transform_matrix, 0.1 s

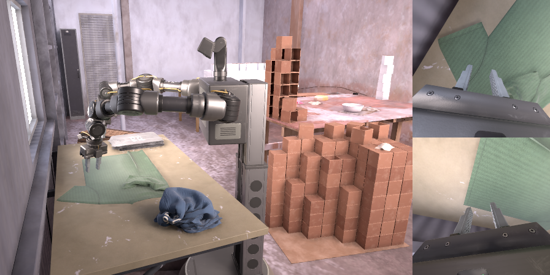R 703 -401 952, 15 15 -98, -75 67 -2, 41. L 660 73 924, 17 -16 -97, -76 -65 -3, 40. Base. Camera 331 1533 1467, -13 -95 -27, -99 14 0
right matrix: -0.648 -0.746 0.151 0.703 -0.732 0.665 0.146 -0.401 -0.209 -0.016 -0.978 0.952; gripper: 0.041
left matrix: 0.630 -0.757 0.172 0.660 -0.740 -0.653 -0.161 0.073 0.234 -0.026 -0.972 0.924; gripper: 0.040
base: 0.000 0.000 0.000

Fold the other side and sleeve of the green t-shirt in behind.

right matrix: -0.703 -0.686 0.188 0.716 -0.667 0.727 0.162 -0.400 -0.248 -0.011 -0.969 0.946
left matrix: 0.725 -0.652 0.221 0.678 -0.628 -0.758 -0.178 0.080 0.284 -0.009 -0.959 0.923
